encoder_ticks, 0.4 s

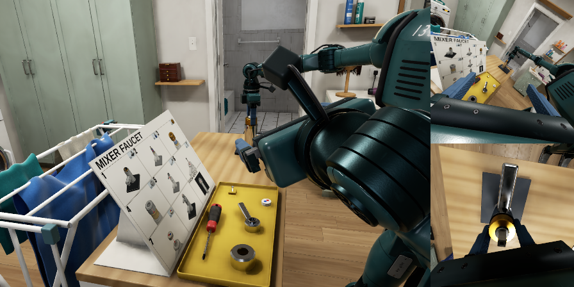R joints 69 61 -75 52 -96 81 148, 496 -566 136, 0 0 -100, -37 93 0, 49. L joints -2 39 39 122 -59 89 -22, 339 282 382, 34 -92 -19, -86 -39 33, 110. Torso joints 490. Base. Camera 332 667 508, 24 -90 -36, -97 -24 -3
2835,2744,1200,2635,956,2974,3728,49,2023,2495,2497,3441,1375,3059,1800,110,490,0,0,2048

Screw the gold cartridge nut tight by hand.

2834,2743,1200,2633,956,2974,3756,62,2023,2495,2497,3441,1375,3059,1800,110,490,0,0,2048
